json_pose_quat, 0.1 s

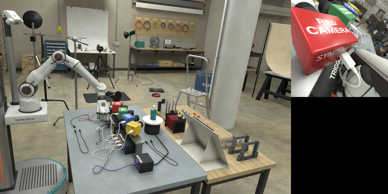R 639 -205 30, 6 8 -99, -8 -99 -9, 0, tips 25 54 154, 26 79 157, 9 63 92, -14 60 82, -31 58 74. Base. Camera 238 -1873 836, 39 87 -31, 92 -39 8
{"arm": {"position": [0.639, -0.205, 0.030], "rotation": [0.043, -0.998, 0.040, -0.028], "gripper": 0.000, "thumb": [0.025, 0.054, 0.154], "index": [0.026, 0.079, 0.157], "middle": [0.009, 0.063, 0.092], "ring": [-0.014, 0.060, 0.082], "little": [-0.031, 0.058, 0.074]}, "base": [0.000, 0.000, 0.000]}

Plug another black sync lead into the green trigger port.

{"arm": {"position": [0.637, -0.205, 0.031], "rotation": [0.043, -0.998, 0.041, -0.027], "gripper": 0.008, "thumb": [0.025, 0.044, 0.155], "index": [0.025, 0.090, 0.157], "middle": [0.009, 0.061, 0.104], "ring": [-0.014, 0.057, 0.093], "little": [-0.030, 0.056, 0.083]}}
